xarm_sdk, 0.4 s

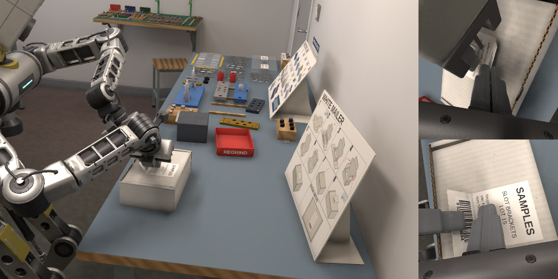R 502 -134 94, 12 63 -77, 98 -19 0, 0. L 462 -126 104, 57 -11 -82, -80 15 -58, 0. Base. Camera 586 -1201 677, 5 90 -43, 100 -2 7
right.set_servo_cartesian([501.8, -134.3, 93.6, -179.8, -39.7, 79.2])
right.set_gripper_position(0)
left.set_servo_cartesian([462.1, -126.2, 104.3, -144.9, 0.0, -100.5])
left.set_gripper_position(1)
base.move(0.0, 0.0, 0.0)

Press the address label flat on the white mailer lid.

right.set_servo_cartesian([501.6, -134.2, 84.9, -180.1, -40.0, 79.4])
left.set_servo_cartesian([462.3, -126.2, 104.3, -144.9, 0.0, -100.5])
left.set_gripper_position(4)
base.move(0.1, 0.0, 0.0)
